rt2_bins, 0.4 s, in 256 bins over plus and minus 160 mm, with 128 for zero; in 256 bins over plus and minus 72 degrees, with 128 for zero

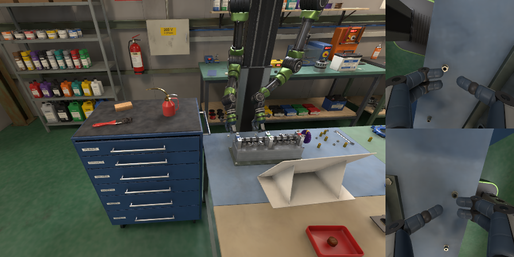R 310 -263 44, 0 1 -100, -98 -21 0, 22, tips 0 -20 129, 12 19 130, -12 19 131. L 311 -66 45, 0 0 -100, 98 20 0, 22, tips 0 20 129, 12 -19 131, -12 -19 131. Base. Camera 1370 -577 802, -83 4 -56, 6 100 -2

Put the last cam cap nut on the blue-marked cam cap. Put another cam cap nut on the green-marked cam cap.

0 126 126 123 128 128 126 211 128 128 128 128 128 128 128 128 128 125 126 123 129 128 127 212 128 128 128 128 128 128 128 128 128 128 128 128
